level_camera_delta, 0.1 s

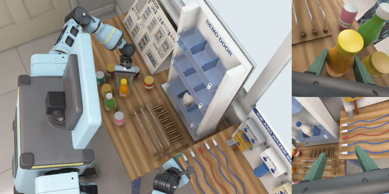R 217 1405 368, 49 66 57, 61 21 -76, 65. L -60 1632 838, -7 63 -77, -100 0 9, 54. Base. Camera 1712, 3 90 43, 100 -4 0

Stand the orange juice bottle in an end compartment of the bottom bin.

R500500500 L501490501500498500490 B500500500
